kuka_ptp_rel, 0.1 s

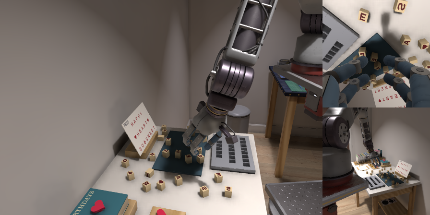R joints -40 54 97 -41 40 42, 695 283 110, 22 -36 -90, 85 53 0, 26, tips 18 -21 147, 18 21 147, -18 21 147, -18 -21 147. Torso joints 553. Base. Camera 800 862 491, 0 -92 -40, -100 3 -6

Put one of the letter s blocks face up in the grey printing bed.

PTP_REL {A1 -1.28, A2 2.51, A3 -4.15, A4 1.62, A5 3.17, A6 1.37}
GRIP(26.0)
